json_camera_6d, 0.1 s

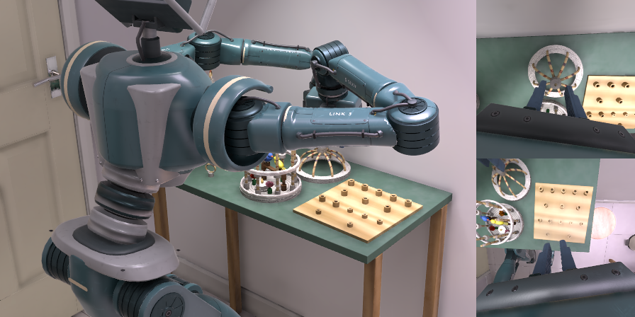R 219 -41 1661, 14 80 58, 88 16 -44, 18. L 221 -55 1959, 4 91 41, 53 33 -78, 36. Base. Camera 864, -4 -91 -41
{"right": {"position": [0.219, -0.041, 1.661], "rotation": [0.445, -0.575, 0.687, 0.885, 0.164, -0.436], "gripper": 0.018}, "left": {"position": [0.221, -0.055, 1.959], "rotation": [0.844, -0.250, 0.474, 0.535, 0.330, -0.778], "gripper": 0.036}, "base": [0.000, 0.000, 0.000]}

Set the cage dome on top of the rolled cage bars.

{"right": {"position": [0.219, -0.040, 1.661], "rotation": [0.445, -0.575, 0.687, 0.885, 0.164, -0.436], "gripper": 0.018}, "left": {"position": [0.222, -0.044, 1.964], "rotation": [0.844, -0.250, 0.474, 0.535, 0.329, -0.778], "gripper": 0.036}, "base": [0.000, 0.000, 0.000]}
